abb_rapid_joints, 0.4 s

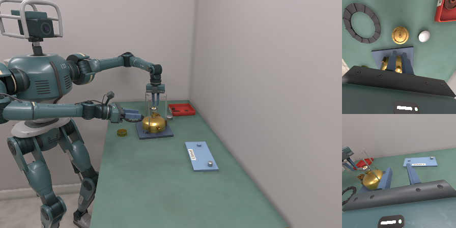R joints 89 25 -103 98 -3 -19 -85, 561 97 203, 58 79 -21, 81 -59 0, 40. L joints 114 77 -116 98 -85 86 136, 423 443 125, 1 -1 -100, 90 44 1, 15. Torso joints 406. Base. Camera 1155 -614 590, -47 80 -38, 86 52 4
T_ROB_R: MoveAbsJ [89.2,24.9,-102.6,98.2,-3.0,-19.5,-85.3], vmax, fine, tool0;
T_ROB_R: g_MoveTo 39.8;
T_ROB_L: MoveAbsJ [113.7,77.0,-115.6,98.3,-85.1,86.3,136.3], vmax, fine, tool0;
T_ROB_L: g_MoveTo 14.9;
Set_torso [405.6];
Set_base [0.0,0.0,0.0];

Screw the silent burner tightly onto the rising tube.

T_ROB_L: MoveAbsJ [107.4,80.3,-117.7,97.2,-88.3,79.0,137.3], vmax, fine, tool0;
